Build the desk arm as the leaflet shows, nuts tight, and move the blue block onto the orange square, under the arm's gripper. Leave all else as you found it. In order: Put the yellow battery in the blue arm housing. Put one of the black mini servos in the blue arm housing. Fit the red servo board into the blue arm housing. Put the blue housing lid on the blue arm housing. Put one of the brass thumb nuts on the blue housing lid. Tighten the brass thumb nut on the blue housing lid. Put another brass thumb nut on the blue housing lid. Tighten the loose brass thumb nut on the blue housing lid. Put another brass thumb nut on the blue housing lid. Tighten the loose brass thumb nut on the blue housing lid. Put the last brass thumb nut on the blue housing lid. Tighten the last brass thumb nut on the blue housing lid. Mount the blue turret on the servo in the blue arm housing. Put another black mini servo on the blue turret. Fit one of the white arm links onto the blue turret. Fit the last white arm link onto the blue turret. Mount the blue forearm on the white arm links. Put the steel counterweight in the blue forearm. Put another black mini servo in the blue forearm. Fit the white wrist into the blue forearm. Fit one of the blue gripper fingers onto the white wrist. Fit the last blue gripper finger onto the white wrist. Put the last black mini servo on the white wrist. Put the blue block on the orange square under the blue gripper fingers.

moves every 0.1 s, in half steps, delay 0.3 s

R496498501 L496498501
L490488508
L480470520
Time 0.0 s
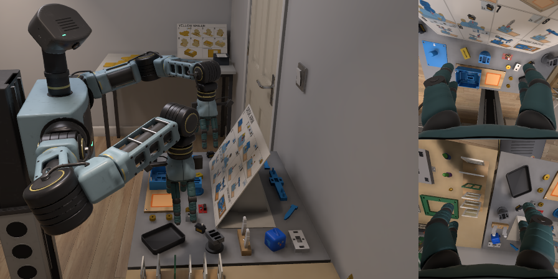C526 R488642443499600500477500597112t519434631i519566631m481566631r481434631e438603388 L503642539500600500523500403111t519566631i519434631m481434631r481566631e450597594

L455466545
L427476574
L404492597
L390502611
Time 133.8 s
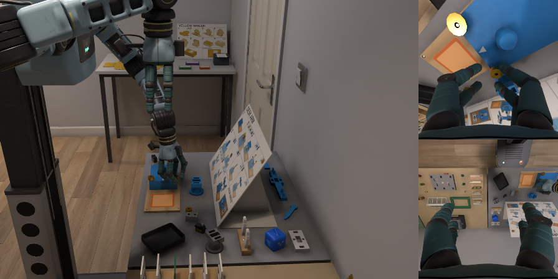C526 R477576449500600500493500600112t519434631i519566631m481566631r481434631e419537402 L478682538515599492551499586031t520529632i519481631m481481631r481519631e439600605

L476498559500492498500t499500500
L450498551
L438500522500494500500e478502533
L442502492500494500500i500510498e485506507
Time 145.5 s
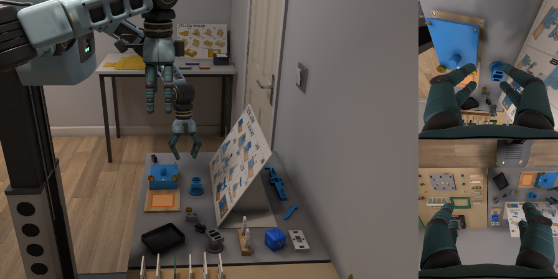C526 R477576449499600500493500600112t519434631i519566631m481566631r481434631e419537402 L487665561506598483595500532043t519530631i519471631m481471631r481530631e442583628

L569426631500408500500e481454543
L569426631500408500500
L569426629500410500500
L570426627502410500500
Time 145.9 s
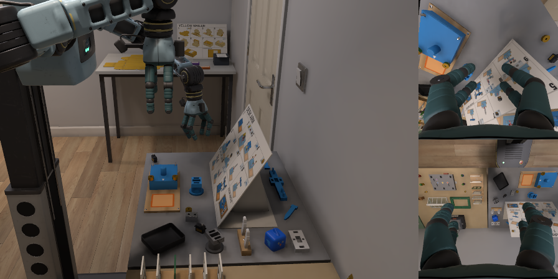C526 R477576449499600500493500600112t519434631i519566631m481566631r481434631e419537402 L498653581513598488568500573043t519530631i519471631m481471631r481530631e437576637

L566430621502416500500
L559438608502424500500
L541456577500446500500
hold
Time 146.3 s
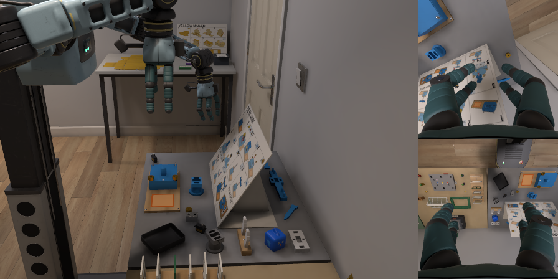C526 R477576449499600500493500600112t519434631i519566631m481566631r481434631e419537402 L510642601517598495526500596043t519530631i519471631m481470631r481530631e436570640

hold
hold
hold
hold
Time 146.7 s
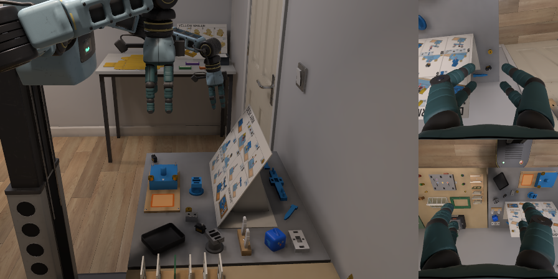C526 R477576449499600500493500600112t519434631i519566631m481566631r481434631e419537402 L515637610517599499503501600043t519530631i519471631m481470631r481530631e436568641

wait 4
B504500500
B514500500
L500500500 B526500499
B534500499
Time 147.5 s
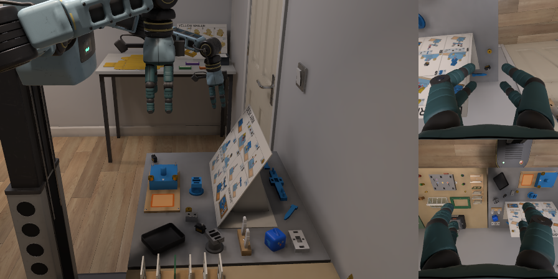C526 R477576449499600500493500600112t519434631i519566631m481566631r481434631e419537402 L515637610517599499503500600043t519530631i519471631m481470631r481530631e437568641

B534500499
B527500499
hold
hold
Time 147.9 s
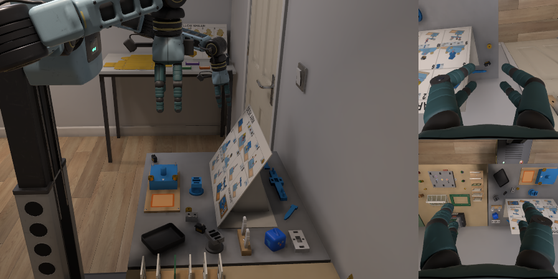C526 R487576449500600500493500600112t519434631i519566631m481566631r481434631e431537403 L525637611517598499503500600043t519530631i519471631m481470631r481530631e449568641

hold
hold
hold
hold
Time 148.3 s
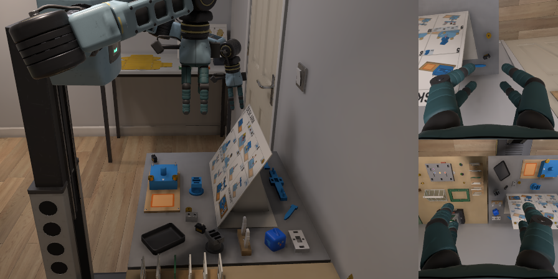C526 R494576450499600500493500600112t519434631i519566631m481566631r481434631e434539403 L532637611517599499503500600043t519530631i519471631m481470631r481530631e452568642

hold
hold
hold
hold
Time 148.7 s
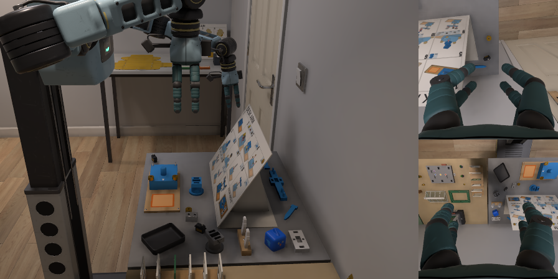C526 R493576449499600500494500600112t519434631i519566631m481566631r481434631e434537403 L531637611517599499503500600043t519530631i519471631m481470631r481530631e453568641

hold
hold
hold
hold
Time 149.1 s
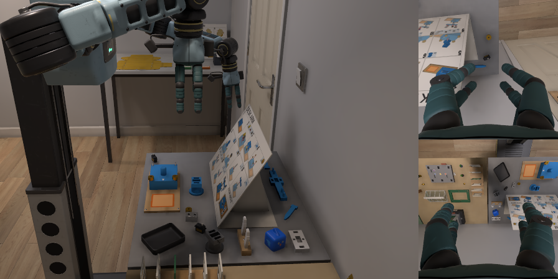C526 R492576450500600500493500600112t519434631i519566631m481566631r481434631e434538403 L530637611517598499503500600043t519530631i519471631m481470631r481530631e452568642

L495530512500504500500
L491564521500510500500
L488606533500514500500
L487630541500518498500
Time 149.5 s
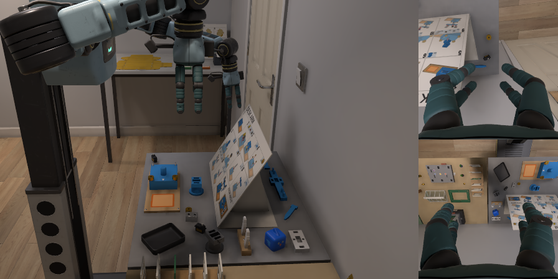C526 R493576450499600500494500600112t519434631i519566631m481566631r481434631e434537403 L531637611517599499503500600043t519530631i519471631m481470631r481530631e452568642

L487646545500520498500
L487654543500520498500
L490654523500520498500
L496650496502520498500
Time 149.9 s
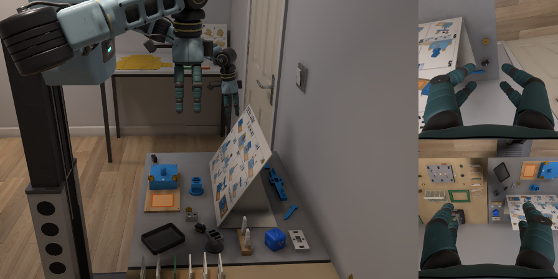C526 R492576449500600500494500600112t519434631i519566631m481566631r481434631e434537403 L530653616517599498511501599043t519530631i519471631m481470631r481530631e452574639

L507628458502520498500
L512600431502518498500
L512562437
L507532458502508498500
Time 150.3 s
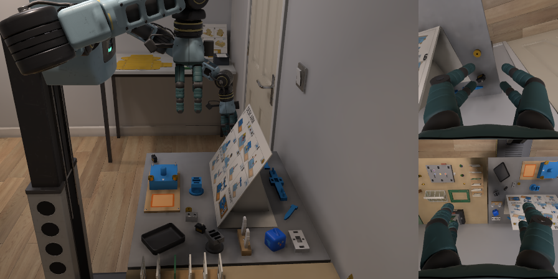C526 R492576450500600500494500600112t519434631i519566631m481566631r481434631e434537403 L529676619516599495522501598043t519530631i519471631m481470631r481530631e456584629

hold
hold
hold
hold
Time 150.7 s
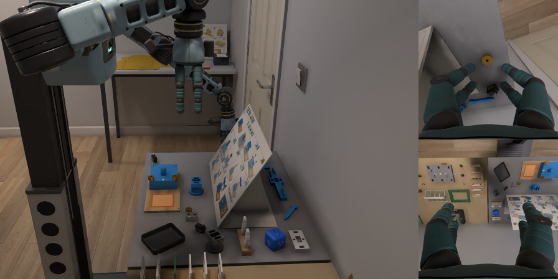C526 R493576449499600500494500600112t519434631i519566631m481566631r481434631e434537403 L531687610516599495528500596043t519530631i519471631m481470631r481530631e459589620

L498498500
hold
hold
hold
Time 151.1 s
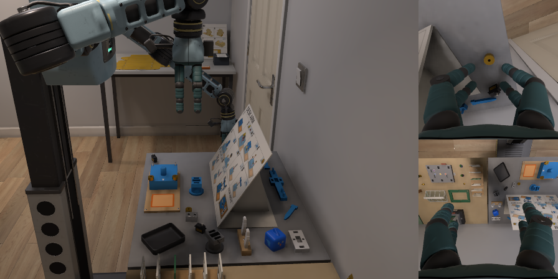C526 R492576450499600500494500600112t519434631i519566631m481566631r481434631e434537403 L531687610516599495529500596043t519530631i519471631m481470631r481530631e460589620

hold
L498516502t500495500i500505500m500505500r500494500
L500532504
L500542502t500495500m500505500
L500540502t500495500i500505500m500505500r500494500
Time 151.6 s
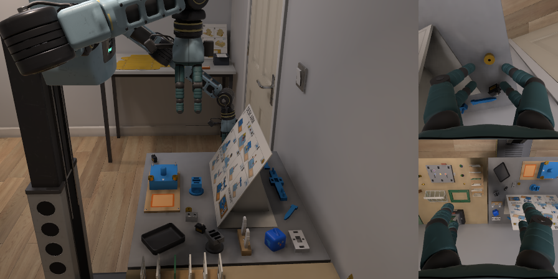C526 R493576449499600500494500600112t519434631i519566631m481566631r481434631e434537403 L531687610516599495529500596043t519530631i519471631m481471631r481530631e460589620

L498528500t500495500i500505500m500505500r500494500
Lt500495500i500505500m500505500r500494500
Lt500495500i500505500m500505500r500494500
Lt500495500i500505500m500505500r500494500
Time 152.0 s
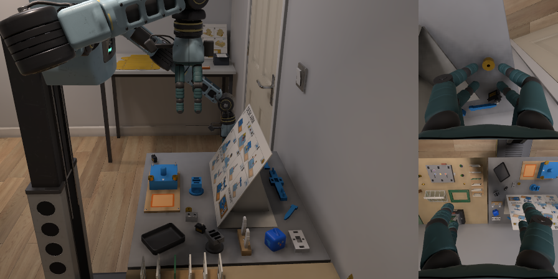C526 R493576449499600500494500600112t519434631i519566631m481566631r481434631e434537403 L532694610516599495529501596029t519522631i519477631m481477631r481522631e462592610

Lt500495500i500505500m500505500r500494500
Lt500495500i500505500m500505500r500494500
Lt500499500i500499500m500505500r500494500
Lm500505500r500494500
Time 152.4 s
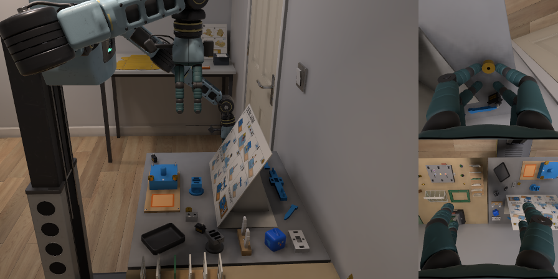C526 R492576449500600500493500600112t519434631i519566631m481566631r481434631e434537403 L532694610516599495529500596018t519517631i519482631m481483631r481515631e463592609

Lm500505500r500494500
Lm500505500r500494500
Lm500505500
Lm500505500
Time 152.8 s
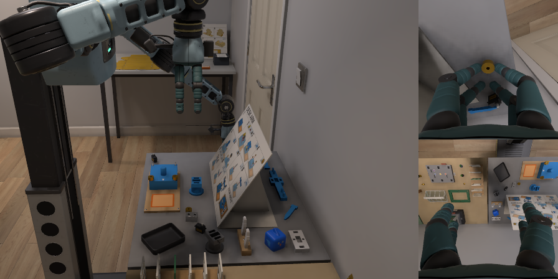C526 R493576449499600500494500600112t519434631i519566631m481566631r481434631e434537403 L532694610516599495529500596019t519517631i519482631m481489631r481508632e463592609

Lt500497499i500504499m500504498r500495498
Lt500491497i500512496m500511494r500487493
Lt500486494i500520492m500518489r500480488
Li500521491m500520489r500479488
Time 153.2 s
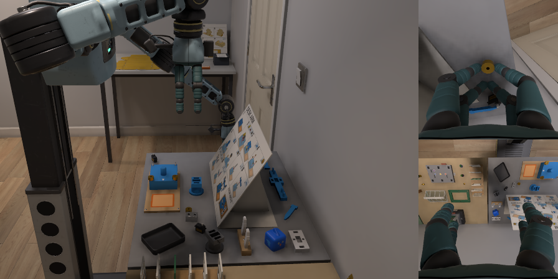C526 R492576449499600500494500600112t519434631i519566631m481566631r481434631e434537403 L532694610516599495529500596019t519517631i519482631m481492632r481506632e463592609

L496498502t500487495i500521491
Lt500492498i500515495m500513494r500486493
Lt500496499i500510497m500508497r500491496
hold
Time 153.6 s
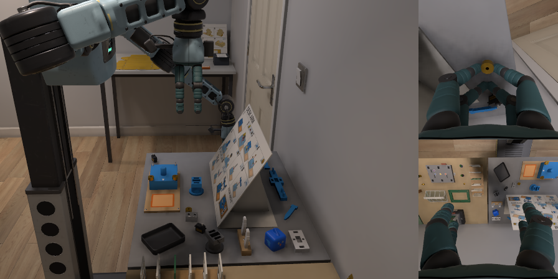C526 R493576449499600500494500600112t519434631i519566631m481566631r481434631e434537403 L532694610516599495529500596014t519514630i519483631m481493630r481504631e463592609

hold
Lm500509496
hold
L496498502
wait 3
L496460500500502500500
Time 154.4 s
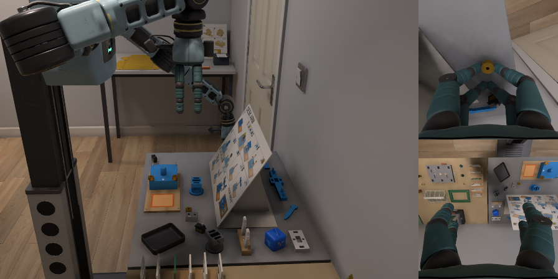C526 R493576449499600500494500600112t519434631i519566631m481566631r481434631e434537403 L531694610516599495529500596016t519515631i519483631m481492631r481504631e463592609

L492422501498504500500
L470384506498510500500
L439372510498516500500t500493498i500512496m500511495r500488494
L399384514498520500500t500492497i500514495m500513494r500486493
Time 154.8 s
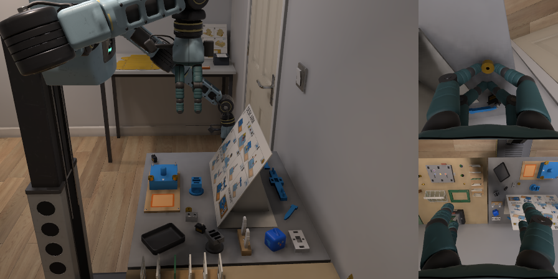C526 R493576449499600500494500600112t519434631i519566631m481566631r481434631e434537403 L531694610516599495529500596016t519515631i519483631m481492631r481504631e462592611

L369408510498522502500t500490496i500516493m500515492r500484491
L350438492498524502500t500489495i500517493m500517491r500483490
L348462466496524504500t500488495i500519492m500519490r500481489
L360484429496524504500t500487495i500520491m500520489r500480488
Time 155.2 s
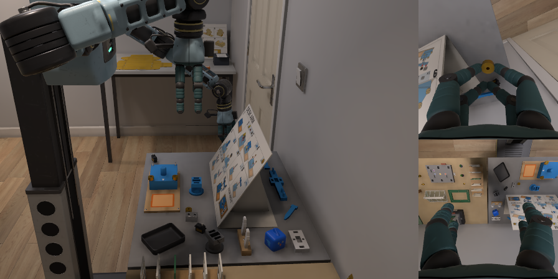C526 R493576450499600500494500600112t519434631i519566631m481566631r481434631e434538403 L523674612517598494536499593015t519515631i519484631m481493631r481504631e448580638

L380500396496524504500e471494514
L400512371496522504500e496516494
L411518358498522502500
L417522354498522502500t500492497i500514494m500514493r500486492
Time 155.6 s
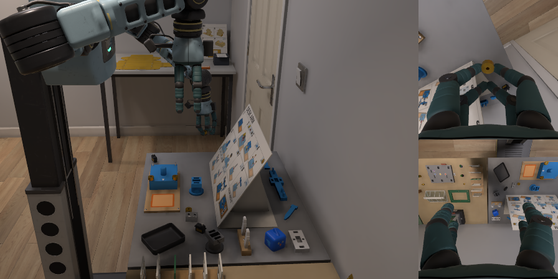C526 R492576450499600500494500600112t519434631i519566631m481566631r481434631e434537403 L501668606515598491548500588014t519514630i519484631m481493631r481503631e437575647

L421524355498522502500t500495499i500509497m500508496r500491496
L428536367498522502500
L439544386496520502500
L459538423
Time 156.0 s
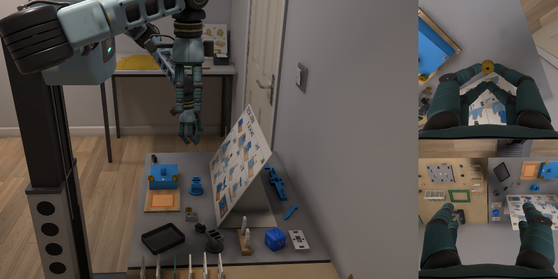C526 R493576449499600500494500600112t519434631i519566631m481566631r481434631e434537403 L489671588513599489556501583015t519514630i519484631m481493631r481504631e438579644

L477524458498508500500t500493497i500511496m500511495r500489494
Lt500491497i500514495m500513494r500487493
Lt500494498i500509497m500509496r500491495
hold
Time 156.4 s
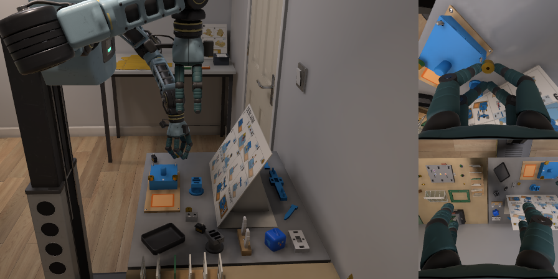C526 R492576449499600500494500600112t519434631i519566631m481566631r481434631e434537403 L478677568511598486565503576016t519515631i519483631m481492631r481504631e441589636

hold
hold
hold
hold
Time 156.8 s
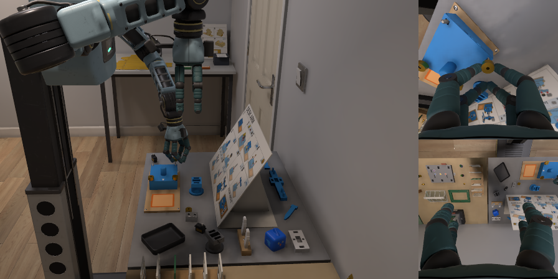C526 R492576449499600500494500600112t519434631i519566631m481566631r481434631e434537403 L478678567511598486566503575015t519515631i519483631m481492631r481504631e441589635

hold
L500500502
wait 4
L498502498
L498504498
L498508498
L498512498e508502493
L498514500
L500516500
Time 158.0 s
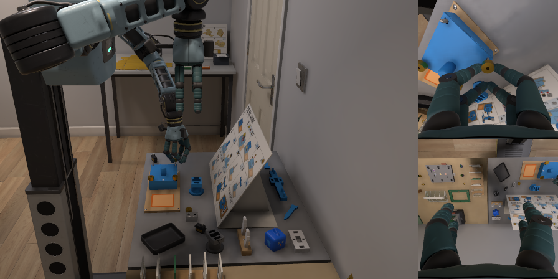C526 R492576449499600500494500600112t519434631i519566631m481566631r481434631e434537403 L478679567511598486566503575015t519515631i519483631m481492631r481504631e441590635

L498516502i500511496m500510496r500490495
Li500509497m500509496r500491496
L498506502
Li500510496m500510496r500490495
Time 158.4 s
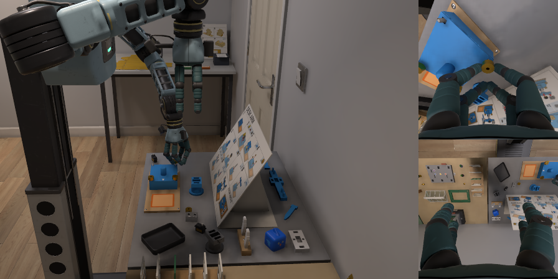C526 R493576449499600500494500600112t519434631i519566631m481566631r481434631e434537403 L478681566511598486566503575015t519515631i519483631m481492631r481504631e442590634

Lt500493497i500513495m500512494r500488494
Lt500491496i500515494m500514493r500486492
Lt500490496i500517493m500516492r500484491
Lt500491497i500515494m500514493r500485492
Lt500496499i500507498m500506497r500494497
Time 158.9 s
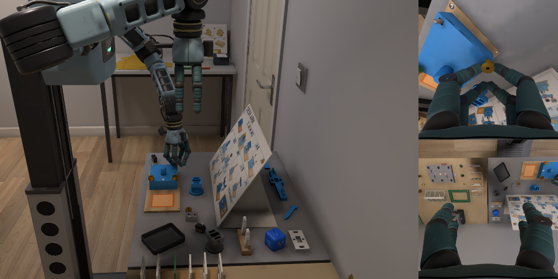C526 R492576449499600500494500600112t519434631i519566631m481566631r481434631e434537403 L478682567511598486566503575015t519515630i519483631m481493630r481504630e442590634

Lt500501500i500499500m500499500r500501500
Lt500503500i500497500m500497500r500503500
Lt500505500i500495500m500495500r500505500
Lt500506500i500494500m500490500r500513500
L498500500t500503500i500496500r500513500
Lt500500501i500501500
Li500504500r500505500
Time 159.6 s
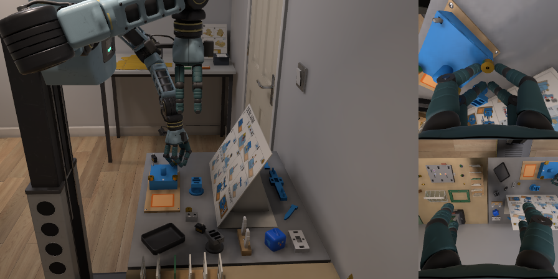C526 R493576449499600500494500600112t519434631i519566631m481566631r481434631e434537403 L478682566511598486566503575025t519520631i519479631m481487631r481510631e442590634

hold
Li500502500
hold
hold
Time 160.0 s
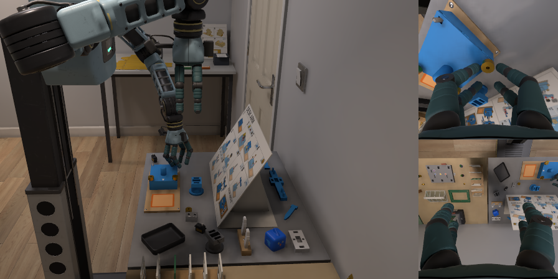C526 R492576449499600500494500600112t519434631i519566631m481566631r481434631e434537403 L478682566511598486566503575024t519520631i519480631m481481631r481519631e442591634

L477498513502500498500
L459496519504500494500
L456496505
L473498478
L505500456
L533500450
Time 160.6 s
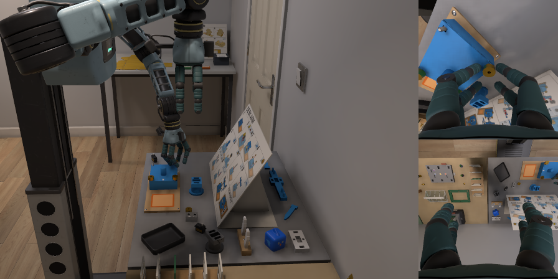C526 R493576449499600500494500600112t519434631i519566631m481566631r481434631e434537403 L474682568513598488566501575023t519520632i519480631m481481631r481519631e440590636

L554498467500500500500t499496499
L559498490t498491498
L543498523t498489497
L521498547t499496499e500476524
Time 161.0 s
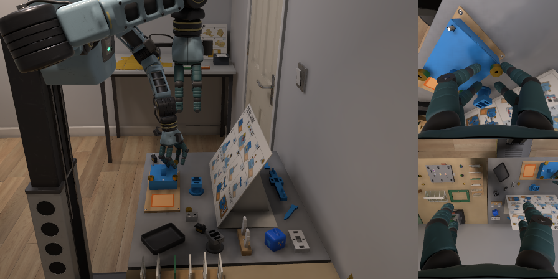C526 R492576450500600500493500600112t519434631i519566631m481566631r481434631e434537403 L477682563513598489566500575030t520527633i519480631m481481631r481519631e442593631

L488498559t500501500
L462500558
L446500535
L439502506i500510498
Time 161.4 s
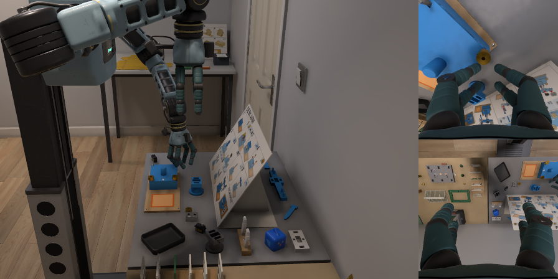C526 R493576449499600501494499600112t519434631i519566631m481566631r481434631e434537403 L482682567513598489566500575022t518518631i519479631m481481631r481519631e443591633

L456500473i500512498
L475500452i500505499
L508500442i500501500
L534500446i500499500
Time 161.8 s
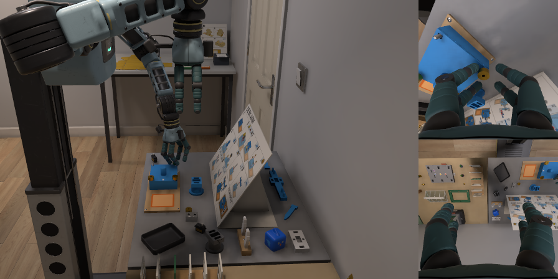C526 R492576450500600500493500600112t519434631i519566631m481566631r481434631e434537403 L474682570513598489566500575023t518520631i519480631m481481631r481519631e439590636

L550498465
L555498492t499490498e531496486
L540498525t499489498
L521498547t500497499
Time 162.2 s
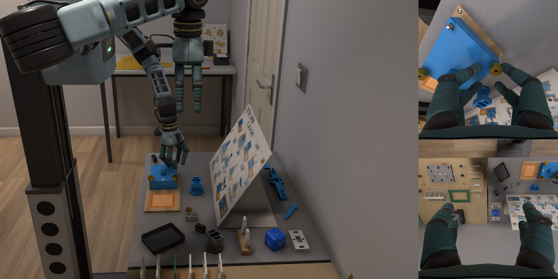C526 R492576450499600500493500600112t519434631i519566631m481566631r481434631e434537403 L477682563513599489566500575030t519527632i519481631m481481631r481519631e442593631

L490498559t500501500
L464498558
L446500535t500501501
L439502508i500509498
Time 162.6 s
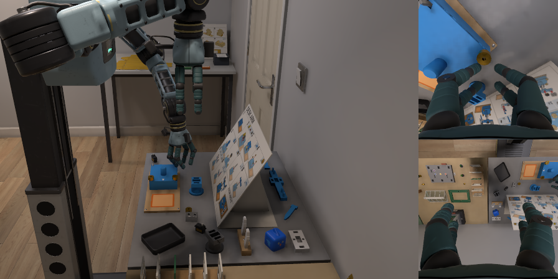C526 R493576449499600500494499600112t519434631i519566631m481566631r481434631e434537403 L482682567513598489566500575023t518518630i519479631m481481631r481519631e443591633

L455502475i500512498
L475502452i500505499
L506500442i500501500
L532500444
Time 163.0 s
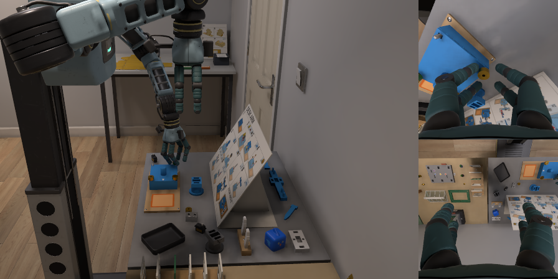C526 R492576450500600500493500600112t519434631i519566631m481566631r481434631e434537403 L474682570513598489566500575023t518519631i519480631m481481631r481519631e439590636

L550498465
L557498492t499491498e531496484
L542496525t499490497
L521498547t500497499
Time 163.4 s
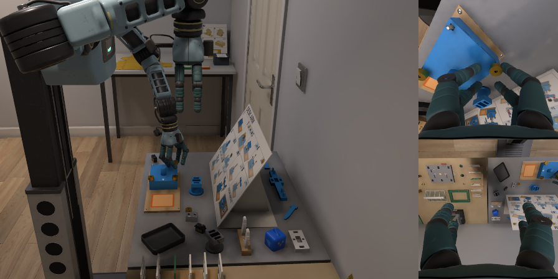C526 R492576450499600500493500600112t519434631i519566631m481566631r481434631e434537403 L477682563513599489566500575030t519527633i519481631m481481631r481519631e442594631

L490498559
L462500558t500501500
L446500535t500501500
L439502508i500509498
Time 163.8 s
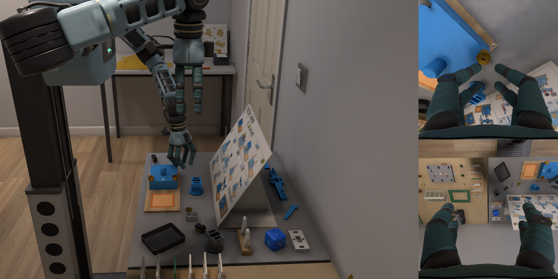C526 R493576449499600501494499600112t519434631i519566631m481566631r481434631e434537403 L482682566513599489566500575021t518518630i519481631m481481631r481519631e444592632

L455500475i500512497
L475500452i500505499
L506500442i500501500
L532500444
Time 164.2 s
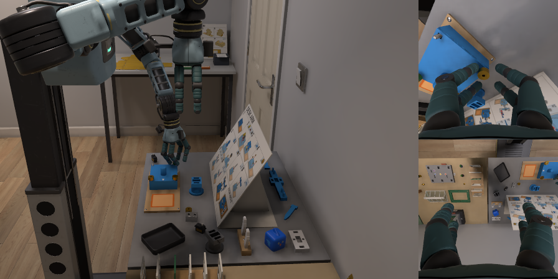C526 R492576449500600500493500600112t519434631i519566631m481566631r481434631e434537403 L475682570513598489566500575024t518519631i519478631m481481631r481519631e439589637

L550498465t500497500
L557498492t499491499e531498484
L542498525t499490498e516484507
L521498547t500496499e500476524
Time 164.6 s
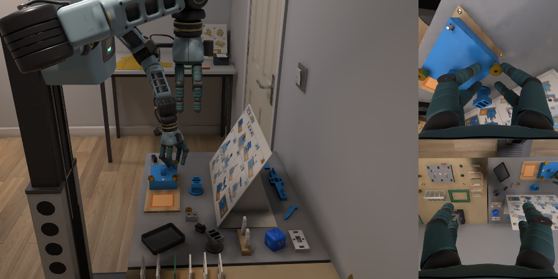C526 R493576450499600500493500600112t519434631i519566631m481566631r481434631e434537403 L477682563513599489566500575029t519527632i519481631m481481631r481519631e442594631

L490498559t500501500e482474537
L462500558e469476540
L444500535e468486530
L437502508i500509498e475498514
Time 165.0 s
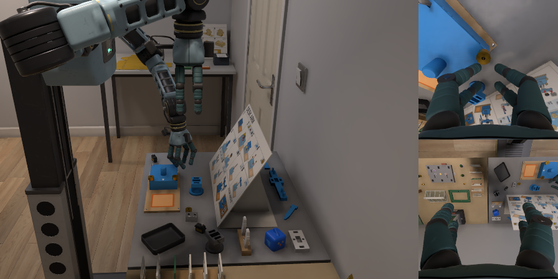C526 R493576449499600500494499600112t519434631i519566631m481566631r481434631e434537403 L482682567513598489566500575022t519518631i519480631m481481631r481519631e443591633

L455500475i500512497
L475502452i500505499
L508500442i500501500
L534500444
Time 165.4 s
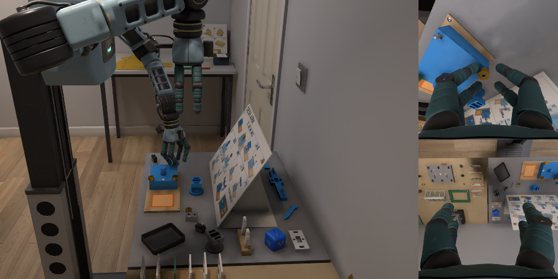C526 R492576450500600500493500600112t519434631i519566631m481566631r481434631e434537403 L474682570513598489566500575024t519520631i519480631m481481631r481519631e439590636

L550498465t500497499
L555498492t499490498
L540498527t499489498
L521498549t499497500
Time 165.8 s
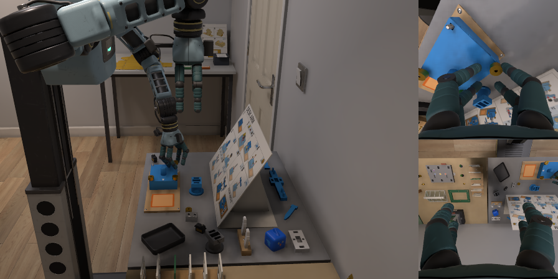C526 R493576450499600500493500600112t519434631i519566631m481566631r481434631e434537403 L477682563513599489566500575030t519527632i519481631m481481631r481519631e442594631

L490498559
L464498558t500502500
L446500535
L439502510i500509498e479494517
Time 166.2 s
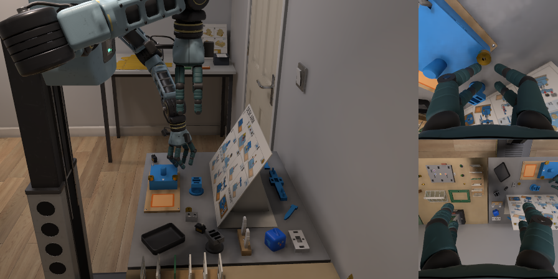C526 R493576449499600500494499600112t519434631i519566631m481566631r481434631e434537403 L482682567513598489566500575022t518518631i519479631m481481631r481519631e442591633

L456500493i500512497
L473500488i500505498
Lt500500501i500501500
hold
